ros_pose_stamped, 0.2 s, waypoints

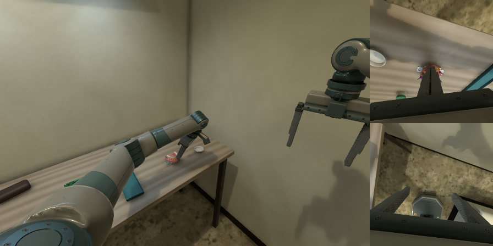R 681 31 330, 0 0 -100, 0 -100 0, 128. L 662 564 52, -11 39 -91, -97 -23 2, 2. Camera 126 62 625, 68 58 -45, 65 -76 0
right_pose: {position: {x: 0.6805, y: 0.0310, z: 0.3300}, orientation: {x: 1.000, y: 0.000, z: -0.001, w: 0.001}}
right_gripper: {position: 0.1280}
left_pose: {position: {x: 0.6618, y: 0.5638, z: 0.0516}, orientation: {x: -0.764, y: 0.611, z: 0.169, w: 0.120}}
left_gripper: {position: 0.0017}

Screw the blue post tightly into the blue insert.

right_pose: {position: {x: 0.6805, y: 0.0309, z: 0.3298}, orientation: {x: 1.000, y: 0.000, z: -0.001, w: 0.000}}
left_pose: {position: {x: 0.6610, y: 0.5638, z: 0.0510}, orientation: {x: -0.563, y: 0.801, z: 0.195, w: 0.064}}
left_gripper: {position: 0.0031}
